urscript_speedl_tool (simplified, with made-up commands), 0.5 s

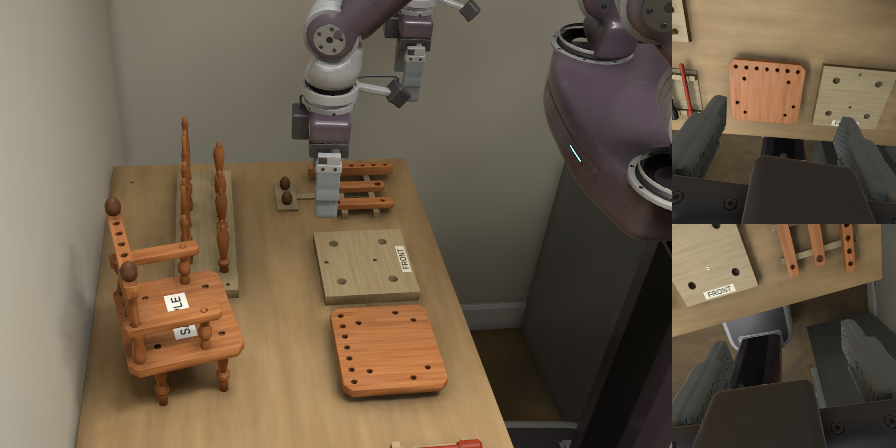R 155 629 1223, 0 100 0, -4 0 100, 94. L 21 617 884, 0 100 0, -4 0 100, 94. Base. Camera 925, 4 61 79, 100 -6 0

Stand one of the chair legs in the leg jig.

right: speedl(in_tool([0.001, 0.001, 0.000, 0.00, 0.00, 0.00]), a=5)
right: rq_move(0)
left: speedl(in_tool([0.001, 0.001, 0.000, 0.00, 0.00, 0.00]), a=5)
left: rq_move(0)
set_base([0.029, -0.070, 0.478])
